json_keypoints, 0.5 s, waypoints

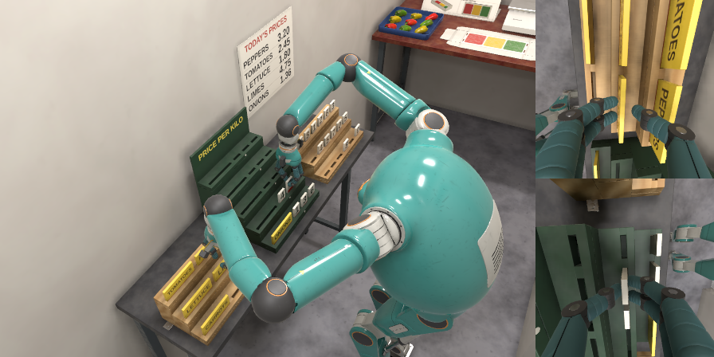R 451 -9 117, 3 0 -100, -100 1 -3, 3, tips 0 -10 145, 12 10 146, -12 10 147. L 452 391 138, 15 0 -99, 99 -1 15, 18, tips 0 18 146, 12 -17 147, -12 -17 147. Base. Camera -150 945 1191, 43 -59 -68, -85 -53 -7
{"right": {"points": [447.7, -8.5, 236.9, 462.2, -8.6, 117.2, 439.2, -8.5, 116.7], "thumb": [0.0, -10.0, 144.8], "index": [11.5, 10.1, 146.5], "middle": [-11.5, 10.1, 146.5]}, "left": {"points": [433.3, 390.8, 256.6, 470.5, 390.4, 140.9, 432.7, 390.9, 135.1], "thumb": [0.0, 18.1, 145.7], "index": [11.5, -17.2, 147.2], "middle": [-11.5, -17.2, 147.2]}, "base": [0.0, 0.0, 0.000]}

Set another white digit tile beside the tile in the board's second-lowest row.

{"right": {"points": [447.6, -8.5, 226.4, 460.8, -8.6, 106.8, 440.8, -8.6, 106.2], "thumb": [0.0, -0.3, 140.8], "index": [11.5, 0.6, 142.4], "middle": [-11.5, 1.0, 143.0]}, "left": {"points": [433.2, 390.9, 256.7, 470.3, 390.6, 141.0, 432.7, 391.0, 135.2], "thumb": [0.0, 18.1, 145.6], "index": [11.5, -17.3, 147.1], "middle": [-11.5, -17.3, 147.2]}}
